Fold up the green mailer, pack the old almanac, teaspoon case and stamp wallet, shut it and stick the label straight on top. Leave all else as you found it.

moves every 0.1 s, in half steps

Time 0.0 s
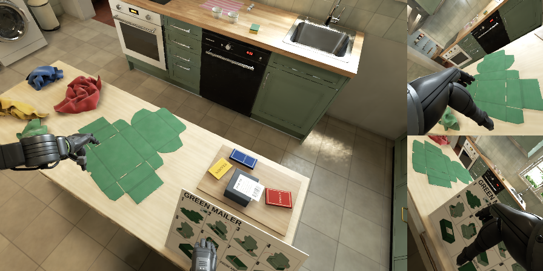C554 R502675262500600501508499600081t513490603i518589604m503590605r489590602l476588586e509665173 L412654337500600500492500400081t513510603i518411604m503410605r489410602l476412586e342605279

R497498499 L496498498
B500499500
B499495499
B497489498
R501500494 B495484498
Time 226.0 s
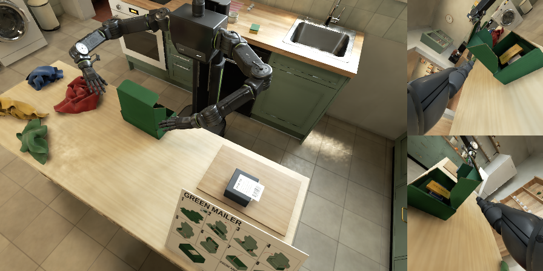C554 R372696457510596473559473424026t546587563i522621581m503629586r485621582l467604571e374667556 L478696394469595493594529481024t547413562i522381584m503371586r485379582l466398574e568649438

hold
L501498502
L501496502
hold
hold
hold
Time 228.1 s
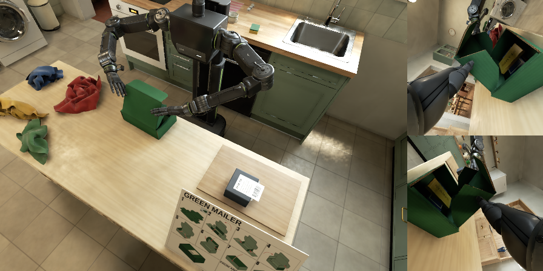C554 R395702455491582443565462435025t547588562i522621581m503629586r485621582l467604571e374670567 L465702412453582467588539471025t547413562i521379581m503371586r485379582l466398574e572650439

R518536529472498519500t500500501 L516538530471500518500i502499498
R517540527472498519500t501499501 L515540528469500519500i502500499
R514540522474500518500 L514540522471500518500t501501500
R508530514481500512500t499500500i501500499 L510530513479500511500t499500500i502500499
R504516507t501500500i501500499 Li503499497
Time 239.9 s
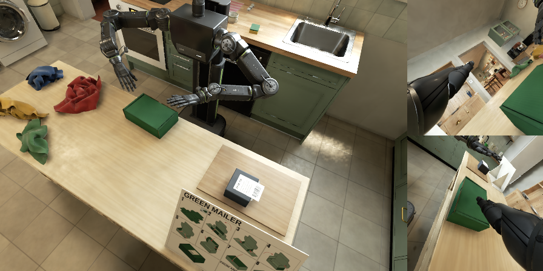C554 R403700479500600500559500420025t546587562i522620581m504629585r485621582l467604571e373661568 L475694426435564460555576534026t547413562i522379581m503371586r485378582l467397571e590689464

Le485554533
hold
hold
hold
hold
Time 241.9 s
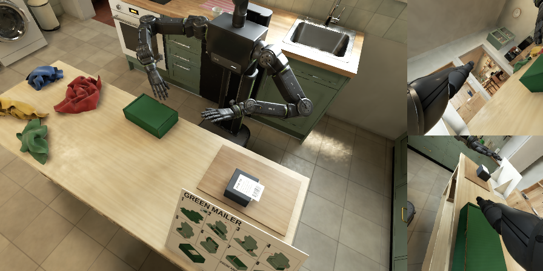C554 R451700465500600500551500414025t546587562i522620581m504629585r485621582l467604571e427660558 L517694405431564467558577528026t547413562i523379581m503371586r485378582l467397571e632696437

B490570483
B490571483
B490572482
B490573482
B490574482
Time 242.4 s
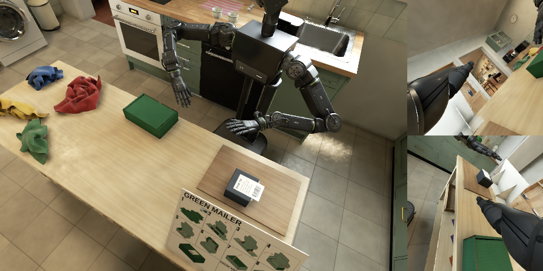C554 R479700455500600500546500411025t546587562i522620581m504629585r485621582l467604571e464660548 L541694391429564471559577524026t547413562i523379581m503371586r485378582l467397571e660696413

B490574482
B490573482
B490571482
B491569483
B491567483
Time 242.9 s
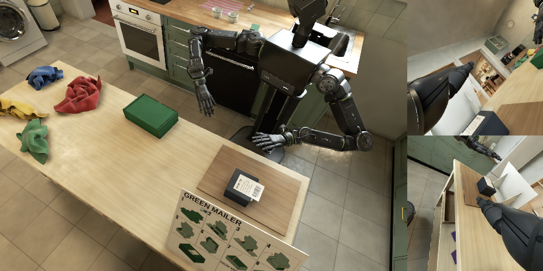C554 R512700440500600500539500408025t546587562i522620581m504629585r485621582l467604571e500660535 L569694372427564476561577520026t547413562i522379581m503371586r485378582l467397571e687696388

B491565484
B491562485
B492558486
B492554487
B493549488
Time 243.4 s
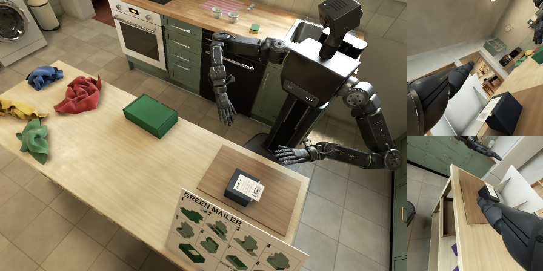C554 R535700427500600501534501406025t546587562i522620581m504629585r485621582l467604571e529660523 L589694356426564480562577517026t547413562i522379581m503371586r485378582l467397571e708696365

B494545489
L499498503 B494540490
B495535491
B496529493
B496523494
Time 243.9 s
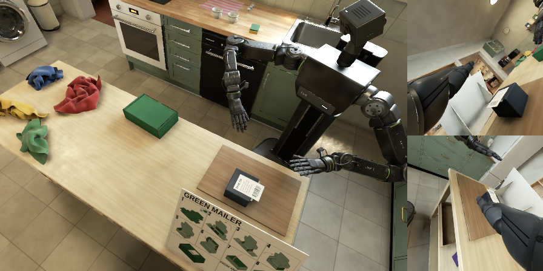C554 R549700418500600501531501405025t546587562i522620581m504629585r485621582l467604571e547660514 L600694345425564483562577515026t547413562i522379581m503371586r485378582l467397571e720695350

B497517495
B498512497
hold
hold
hold
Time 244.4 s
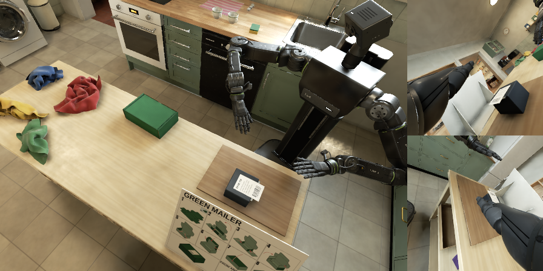C554 R552700417500600501530501405025t546587562i522620581m504629585r485621582l467604571e552660512 L603694343425564483563577514026t547413562i522379581m503371586r485378582l467397571e723696346

hold
hold
hold
Lt501500500i500499499
Lt512510506i500504505m500503503r500503503
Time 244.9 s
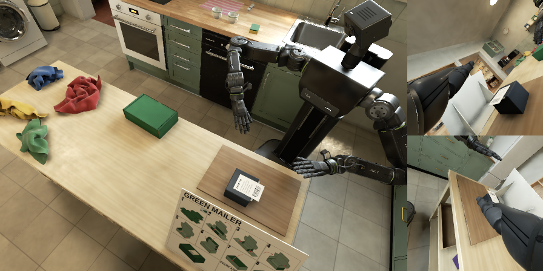C554 R552700417500600501530500405025t546587562i522620581m504629585r485621582l467604571e552660512 L602694344425564483563577514026t547413562i523379581m503371586r485378582l467397571e723696346

Lt519532520i499514513m501513511r501526517l501511509
Lt507557534i498522518m502527517r504568513l507542516
Lt476574537i498522516m502530516r506582480l514566496
Lt451570523m501526509r506559457l513557471
Lt456544509i499512506r503522461l514527465
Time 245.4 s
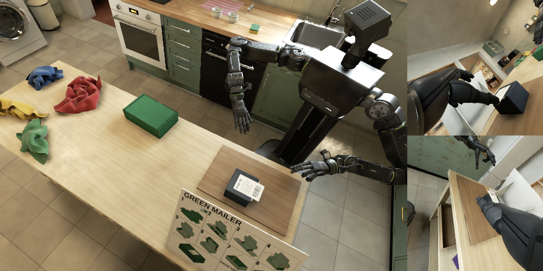C554 R552700417500600500530500405025t546587562i522620581m504629585r485621582l467604571e552660512 L602694344425564483563577514078t530496606i520405602m505407605r491466565l481466563e723696346

Lt474523498l506504479
Lt490509498
L498500497501504502500t496497500i500505502m500504500l501500497
L485506483501516506500t498488501i500509501m500510500
L472512470502528511500i500512501m500511500l500500499
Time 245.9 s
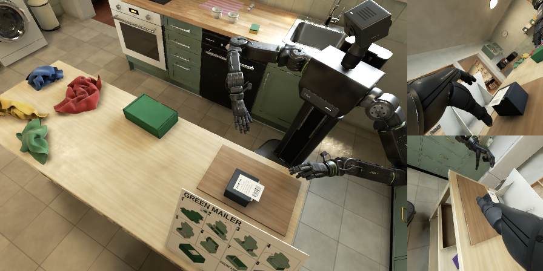C554 R552700417500600500530500405025t546587562i522620581m504629585r485621582l467604571e552660512 L600695342423563488562578511073t513503605i520418606m505417605r492466556l482467550e723695345

L464514461501536513500i500511500m500511500
L463512459502538515500t500496499i500510500m500512500
L464512456502538515500t500497498i500511500m500512500
L464512456502538515500t500493499i500511500m500512500
L464512456502538515500t500490500i500505500m500505500
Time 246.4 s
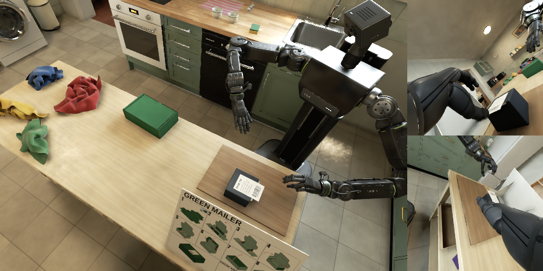C554 R552700417500600501530501405025t546587562i522620581m504629585r485621582l467604571e552660512 L591698333416553512553585495045t513492604i520435606m505434606r492466556l482467550e714687337

L462512458501538513500t500490500i500505500m500505500
L462516460501538513500t500494500i500504499m500504499r500500499
L460520461503538512500t500501500i500502500m500501500
L457532465503536512500t500501500i500501500m500501500
L459546471502532511500t500489498i500505499m500505499r500500499l500500499
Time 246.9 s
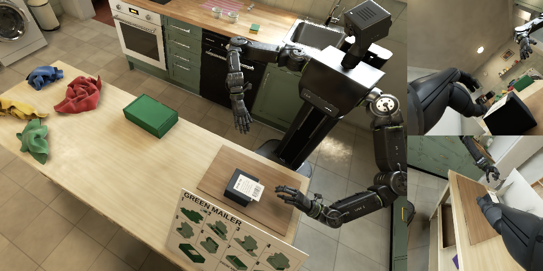C554 R552700417500600501530501405025t546587562i522620581m504629585r485621582l467604571e552660512 L582703325418544538540590483036t513486605i520438605m505438605r492466555l482467550e694687333

L466562486500520507500t500497500i500500499m500501500r500500501l500500501
L474564500499510503500i500499500m500499500r500500501
L487544506i500497501l500500501
L498520504
Lt500501500
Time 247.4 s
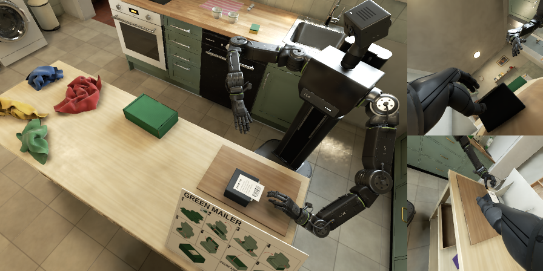C554 R552700417500600500530500405025t546587562i522620581m504629585r485621582l467604571e552660512 L578713324420542544537591480033t513483605i520438606m505438605r492466556l482467551e678691336

hold
L501498502
L498498504t500495500i500505500m500504500
L483498510i500506500m500505500
L472498515t500495500i500506500m500505500
L470498516t500498500i500502500m500501500
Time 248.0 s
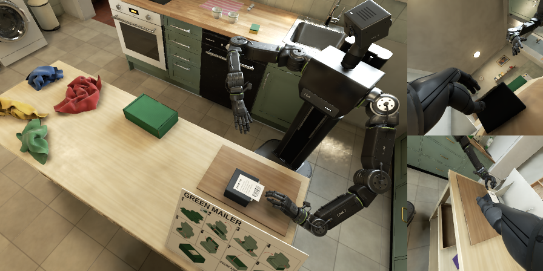C554 R552700417500600501530500405025t546587562i522620581m504629585r485621582l467604571e552660512 L575713326420542543537591480024t513479605i520443606m505442605r492466556l482467551e676691337

L476498515t501490498i499505499m500504499r500500498l501500498
L479498515t500498500i500501500m500502500r500500499l501500500
L482498513t500494498i500504499m500504499l500500499
L482498513t499503501i501498500m500500501r500500501l500500501
L484498512
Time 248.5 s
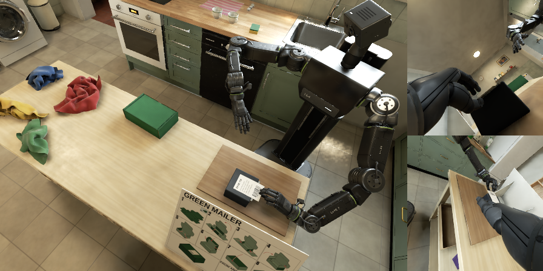C554 R552700417500600500530500405025t546587562i522620581m504629585r485621582l467604571e552660512 L570713329420542543537591480014t513473603i520447605m505446605r492466555l482467550e672692338

hold
hold
L501498502t500501500
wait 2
Lt500495500i500503500m500505500
Li500504500m500506500
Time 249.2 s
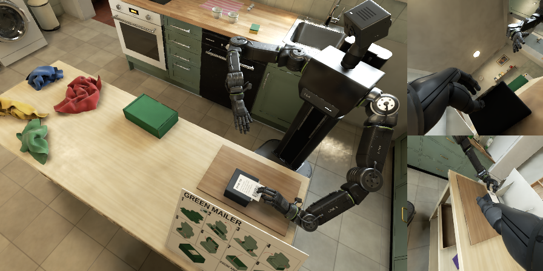C554 R552700417500600500530500405025t546587562i522620581m504629585r485621582l467604571e552660512 L568713329420542543537591480018t512476605i520445605m505446606r492466556l482467550e670692339

Lt500495500i500505500m500506499
Lt500495500i500505500m500506499
Lt500495500i500505500m500506500
Lt500495500i500505500
Lt500495500i500505500m500505500
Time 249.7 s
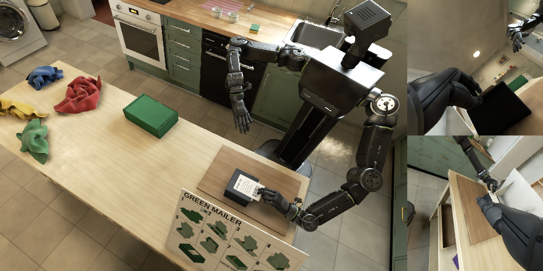C554 R552700417500600500530500405025t546587562i522620581m504629585r485621582l467604571e552660512 L568713329420542543537591480002t512468605i520452605m505455606r492466556l482467550e670692339

Lt500497500i500505500m500501500
Lt500497499i499501500m500502499
Lt501493497i499501499m499504498r500500498l500500498
hold
Lt501492498i499503499m500506498r500500497
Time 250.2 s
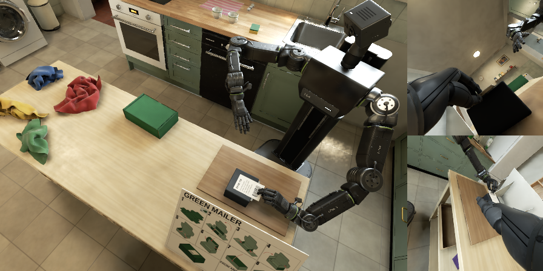C554 R552700417500600500530500405025t546587562i522620581m504629585r485621582l467604571e552660512 L568713329420542543537591480000t512466604i520455605m505455606r492466554l482467549e670692339

Lt501493498l501500498
Lr500500498
Lr500500498l501500498
hold
L501496502
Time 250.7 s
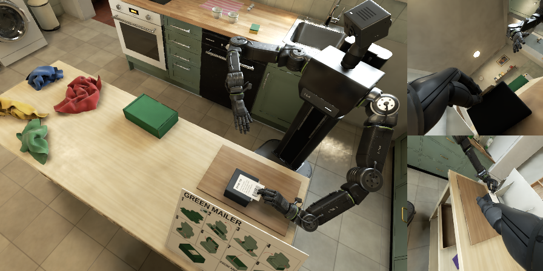C554 R552700417500600500530500405025t546587562i522620581m504629585r485621582l467604571e552660512 L568712329420542543537591480000t513466605i519455605m506456606r492467551l483467546e670692339

L499490503
L499484503t500493498i500502499r499499499l500499499
L498478504
L496472505
L494466506
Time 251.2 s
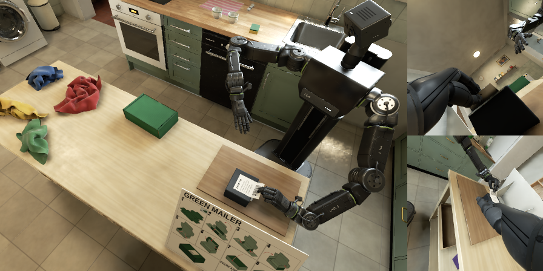C554 R552700417500600500530500405025t546587562i522620581m504629585r485621582l467604571e552660512 L567709330420543543537591480000t513466605i520456605m506457606r491466550l482466545e671691338

L494460506
L494454506
L494448506m499506497r500499499l500499499
L496436505
L498428504
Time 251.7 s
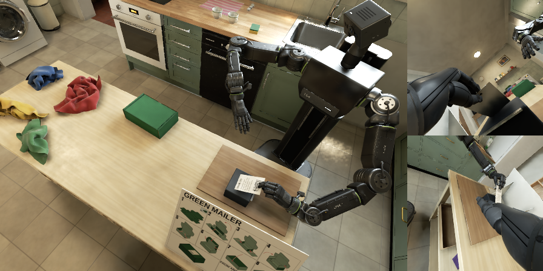C554 R552700417500600500530500405025t546587562i522620581m504629585r485621582l467604571e552660512 L565697331420543543538590480000t513466605i520455605m506457606r491465549l482465545e673687335

L499422503
L499428503
L502454503
hold
L503494501
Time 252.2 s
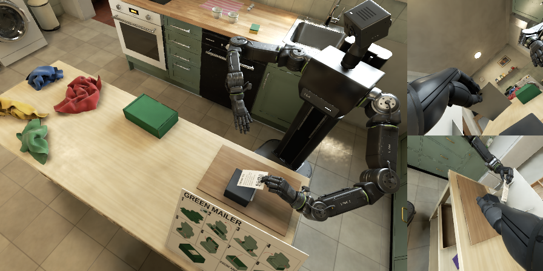C554 R552700417500600500530500405025t546587562i522620581m504629585r485621582l467604571e552660512 L565686331420543543537590480000t513466605i520455605m506457606r491465549l482465545e676682332

hold
hold
hold
B501496501
B502490502
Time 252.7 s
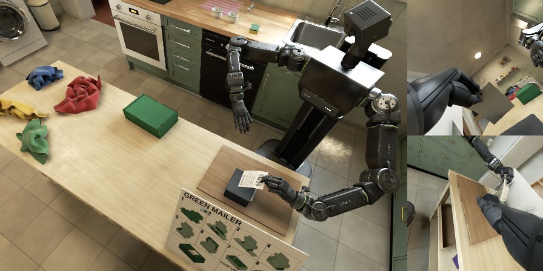C554 R551700417500600501530501405025t546587562i522620581m504629585r485621582l467604571e552660512 L565686331420542543537591480000t513466605i520455605m506457606r491465549l482465545e675682333

B503483503
B505477504
B506471505
B508465506
B509460507
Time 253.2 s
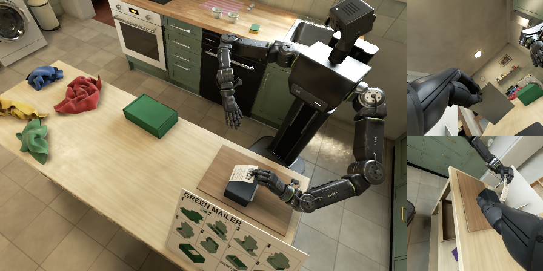C554 R539700424500600501532501405025t546587562i522620581m504629585r485621582l467604571e540660518 L554686339419542542538591481000t513466605i520455605m506457606r491465549l482465545e666682341

B510455508
B510450509
B512445510
B513441511
B514437511
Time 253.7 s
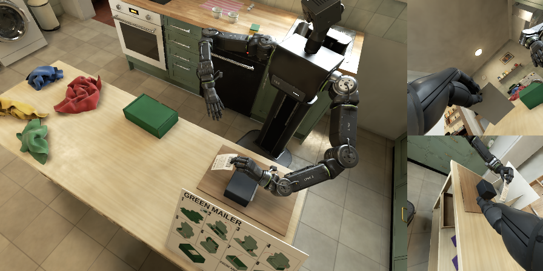C554 R517700437500600501535501407025t546587562i522620581m504629585r485621582l467604571e514660530 L535686352418542539538591482000t513466605i520455605m506457606r491465549l482465545e647682357

B514435512
B515433512
B515430512
B515429513
B515428513
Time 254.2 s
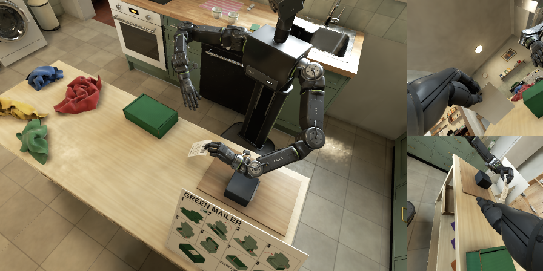C554 R486700452500600500540500408025t546587562i522620581m504629585r485621582l467604571e481660545 L509686368416542535539591484000t513466605i520455605m506457606r491465549l482465545e621682379

B516428513
B516429513
B516430513
B515431512
B514433512
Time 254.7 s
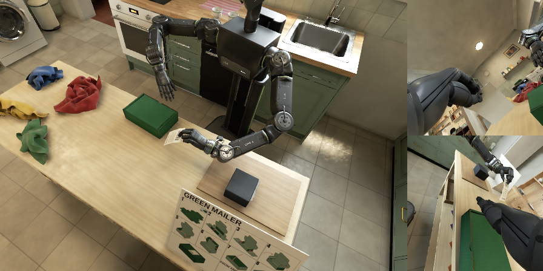C554 R455700466500600500544500410025t546587562i522620581m504629585r485621582l467604571e445660559 L481686383415542531540591486000t513466605i520455605m506457606r491465549l482465545e593682399

B514436511
B513439511
B512443510
B512447510
B511451509
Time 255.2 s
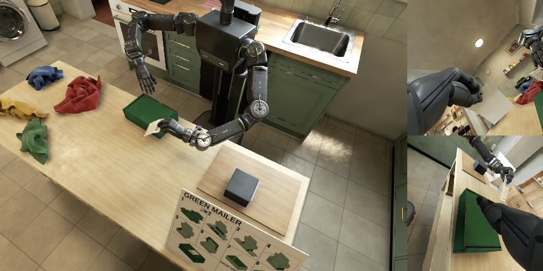C554 R429700477500600500548500412025t546587562i522620581m504629585r485621582l467604571e414660569 L458686395414542527540591487000t513466605i520455605m506457606r491465549l482465545e569682415

B509456508
B508462507
B507468506
B506473505
B504479503
